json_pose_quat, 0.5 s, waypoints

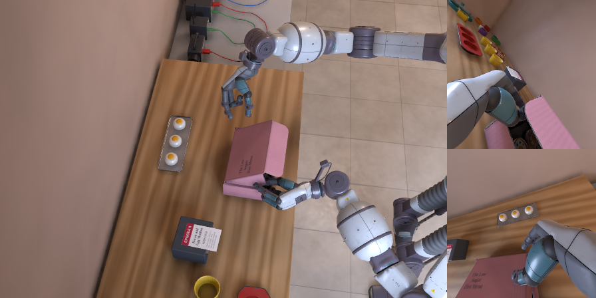R 786 -135 165, -23 74 -63, 78 -24 -57, 38, tips 21 18 153, 21 98 154, 8 54 92. L 688 105 96, 89 -41 -21, -42 -91 0, 0, tips 22 -45 153, 25 -66 155, 9 -56 79. Base. Camera 696 956 1582, 7 -55 -83, -99 -12 -1
{"right": {"position": [0.786, -0.135, 0.165], "rotation": [0.419, -0.783, -0.450, -0.094], "gripper": 0.038, "thumb": [0.021, 0.018, 0.153], "index": [0.021, 0.098, 0.154], "middle": [0.008, 0.054, 0.092]}, "left": {"position": [0.688, 0.105, 0.096], "rotation": [0.135, 0.759, -0.166, 0.615], "gripper": 0.000, "thumb": [0.022, -0.045, 0.153], "index": [0.025, -0.066, 0.155], "middle": [0.009, -0.056, 0.079]}, "base": [0.000, 0.000, 0.000]}

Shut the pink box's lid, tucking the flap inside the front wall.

{"right": {"position": [0.806, -0.035, 0.126], "rotation": [0.473, -0.719, -0.504, 0.073], "thumb": [0.021, 0.017, 0.153], "index": [0.021, 0.098, 0.155]}, "left": {"position": [0.689, 0.105, 0.095], "rotation": [0.138, 0.759, -0.169, 0.613], "thumb": [0.022, -0.054, 0.151], "index": [0.027, -0.055, 0.151]}}
